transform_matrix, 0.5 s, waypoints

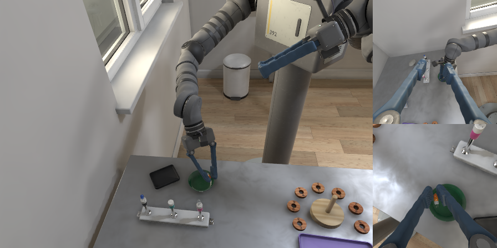R 591 176 851, 6 49 -87, 99 -12 0, 8. L 451 236 1236, 73 -46 -50, -66 -64 -38, 38. Camera 897 622 1583, -35 -65 -67, -83 54 -9
right matrix: 0.105 0.993 0.059 0.591 0.861 -0.121 0.494 0.176 0.498 -0.002 -0.867 0.851; gripper: 0.008
left matrix: 0.145 -0.663 0.735 0.451 -0.610 -0.645 -0.461 0.236 0.779 -0.381 -0.497 1.236; gripper: 0.038

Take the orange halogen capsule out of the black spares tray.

right matrix: -0.113 0.992 -0.064 0.545 0.860 0.130 0.493 0.220 0.498 0.001 -0.867 0.852; gripper: 0.000
left matrix: 0.160 -0.752 0.640 0.459 -0.597 -0.590 -0.544 0.254 0.786 -0.295 -0.543 1.183
